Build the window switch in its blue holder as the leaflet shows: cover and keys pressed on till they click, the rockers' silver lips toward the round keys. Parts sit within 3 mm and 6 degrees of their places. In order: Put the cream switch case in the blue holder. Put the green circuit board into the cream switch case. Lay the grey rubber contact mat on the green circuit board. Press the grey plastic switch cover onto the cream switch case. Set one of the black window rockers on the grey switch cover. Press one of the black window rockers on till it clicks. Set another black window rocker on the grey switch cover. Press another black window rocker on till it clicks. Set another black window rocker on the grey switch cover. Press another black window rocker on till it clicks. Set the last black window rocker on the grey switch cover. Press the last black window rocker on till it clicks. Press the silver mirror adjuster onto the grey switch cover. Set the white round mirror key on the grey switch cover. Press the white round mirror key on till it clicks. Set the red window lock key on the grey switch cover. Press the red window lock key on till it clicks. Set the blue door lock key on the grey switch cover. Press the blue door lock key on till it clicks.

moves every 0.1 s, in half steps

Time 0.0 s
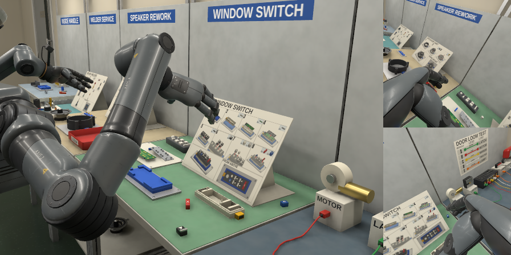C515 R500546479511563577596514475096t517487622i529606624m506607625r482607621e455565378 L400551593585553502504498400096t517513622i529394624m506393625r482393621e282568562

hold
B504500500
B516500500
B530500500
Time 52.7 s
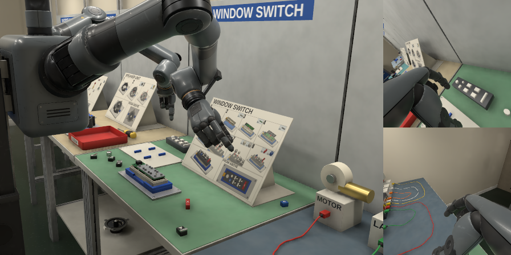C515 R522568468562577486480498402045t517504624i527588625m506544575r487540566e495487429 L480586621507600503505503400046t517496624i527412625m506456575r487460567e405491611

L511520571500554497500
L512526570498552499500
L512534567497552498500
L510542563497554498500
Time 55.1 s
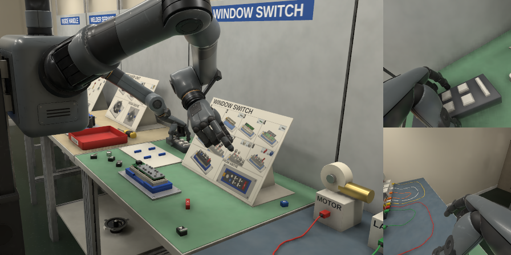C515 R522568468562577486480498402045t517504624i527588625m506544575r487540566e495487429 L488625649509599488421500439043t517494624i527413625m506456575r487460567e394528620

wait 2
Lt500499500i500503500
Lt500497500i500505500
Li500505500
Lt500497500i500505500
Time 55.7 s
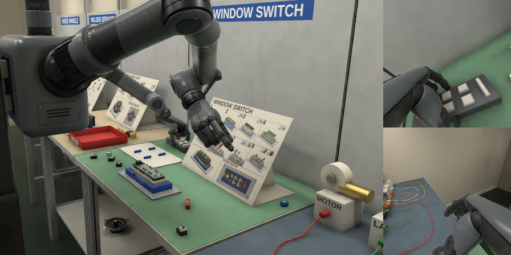C515 R522568468562577486480498402045t517504624i527588625m506544575r487540566e495487429 L488625649509599488421500439039t517492624i527418625m506456575r487460567e394528620

Lt500497500i500505500
Li500505500
Lt500497500i500505500
Lt500489499i499512498m500500499r500500499
Lt501475496i498524494m500500497r500500497
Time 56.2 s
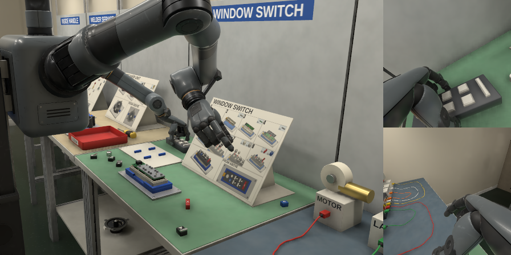C515 R522568468562577486480498402045t517504624i527588625m506544575r487540566e495487429 L488625649509599488421500439035t517490624i526422625m506456575r487460567e394528620

Lt503463492i497534489
L500494500m500500497r500500497
L498470499t506462491i497536488m500500497r500500497
L495442497m500500497r500500497
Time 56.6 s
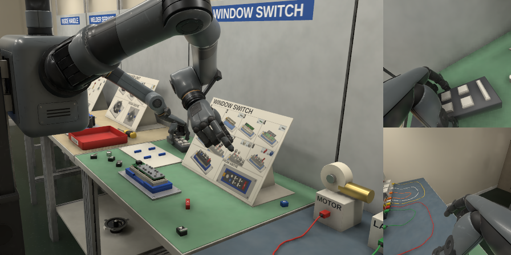C515 R522568468562577486480498402045t517504624i527588625m506544575r487540566e495487429 L488622649509599488420500439032t513488623i526423625m506456571r487460563e394526620

Re500498500 L479422485t508463491m500500497r500500497e473428508
L459416471
L435436454m500500497r500500497
L416466439
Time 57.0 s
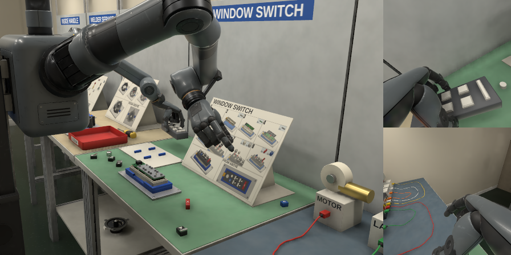C515 R522568468562577486480498402045t517504624i527588625m506544575r487540566e495487429 L480606643510599489420501439031t514488623i526423625m506456568r487460560e384509622

L417488420500500503500
L434498402t509463490i497536487m500500497r500499498
L455500390499498502500
L471500384
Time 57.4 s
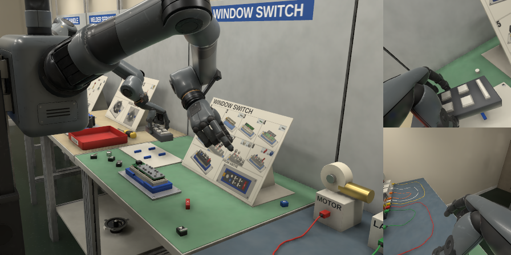C515 R522568468562577486480498402045t517504624i527588625m506544575r487540566e495487429 L465604623509599488421500439032t515488623i526423625m506456564r487459557e372502621

L483502381502498501500t507463491m500499499r500498499
L490502378502496501500
L497500378499496502500
L500500378499496502500
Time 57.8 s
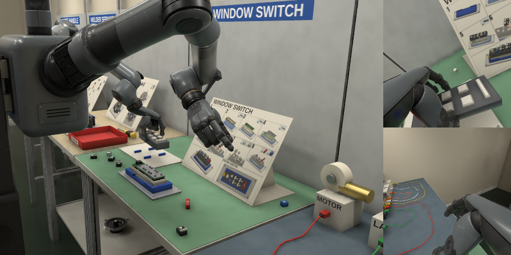C515 R522568468562577486480498402045t517504624i527588625m506544575r487540566e495487429 L463604596509599488422499437032t515488623i526423625m506455563r486457556e376504621

L500500378e573514500
L499502380500498500500
L501502381500496500500
L498502384
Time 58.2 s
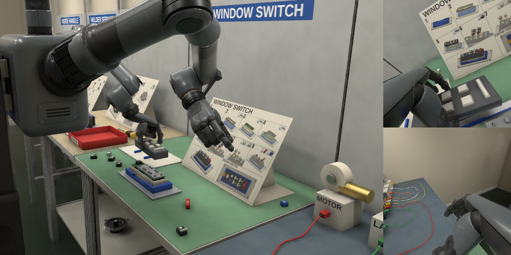C515 R522568468562577486480498402045t517504624i527588625m506544575r487540566e495487429 L463605570509599488424499435032t515488623i526423625m506455563r486457556e394509620

L499502394499498502500
L499506407t508462490
L501510425498498499500
L502512445
